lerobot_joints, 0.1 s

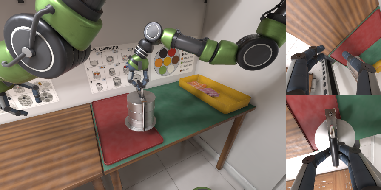R joints -45 17 88 22 -71 146, 440 201 289, 0 0 -100, -20 -98 0, 0, tips 0 -3 141, 12 0 144, -12 0 144. L joints 59 38 53 53 -109 83, 464 633 302, 9 -25 -97, 63 -74 25, 45, tips 0 32 146, 12 -30 147, -12 -30 147. Torso joints 842. Base. Camera -85 400 570, 80 -33 -50, -40 -92 -4
{"right_j1.pos": -45.5, "right_j2.pos": 17.4, "right_j3.pos": 88.2, "right_j4.pos": 21.9, "right_j5.pos": -71.5, "right_j6.pos": 146.2, "right_grip.pos": 0, "right_thumb_x.pos": 0.0, "right_thumb_y.pos": -2.6, "right_thumb_z.pos": 140.8, "right_index_x.pos": 11.5, "right_index_y.pos": 0.2, "right_index_z.pos": 143.6, "right_middle_x.pos": -11.5, "right_middle_y.pos": 0.0, "right_middle_z.pos": 143.6, "left_j1.pos": 58.5, "left_j2.pos": 38.3, "left_j3.pos": 53.0, "left_j4.pos": 52.6, "left_j5.pos": -109.1, "left_j6.pos": 83.5, "left_grip.pos": 36, "left_thumb_x.pos": 0.0, "left_thumb_y.pos": 31.8, "left_thumb_z.pos": 145.7, "left_index_x.pos": 11.5, "left_index_y.pos": -30.4, "left_index_z.pos": 146.9, "left_middle_x.pos": -11.5, "left_middle_y.pos": -30.1, "left_middle_z.pos": 146.6, "t1.pos": 841.9, "forward.pos": 0.0, "left.pos": 0.0, "turn_left.pos": 0.0}

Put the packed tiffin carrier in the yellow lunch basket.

{"right_j1.pos": -39.6, "right_j2.pos": 11.9, "right_j3.pos": 97.7, "right_j4.pos": 21.1, "right_j5.pos": -75.0, "right_j6.pos": 148.3, "right_grip.pos": 0, "right_thumb_x.pos": 0.0, "right_thumb_y.pos": 21.5, "right_thumb_z.pos": 123.9, "right_index_x.pos": 11.5, "right_index_y.pos": -21.4, "right_index_z.pos": 129.3, "right_middle_x.pos": -11.5, "right_middle_y.pos": -21.7, "right_middle_z.pos": 129.5, "left_j1.pos": 58.6, "left_j2.pos": 38.3, "left_j3.pos": 53.1, "left_j4.pos": 52.6, "left_j5.pos": -109.1, "left_j6.pos": 83.4, "left_grip.pos": 36, "left_thumb_x.pos": 0.0, "left_thumb_y.pos": 31.7, "left_thumb_z.pos": 145.8, "left_index_x.pos": 11.5, "left_index_y.pos": -30.3, "left_index_z.pos": 147.0, "left_middle_x.pos": -11.5, "left_middle_y.pos": -31.0, "left_middle_z.pos": 146.8, "t1.pos": 842.2, "forward.pos": 0.0, "left.pos": 0.1, "turn_left.pos": 0.0}
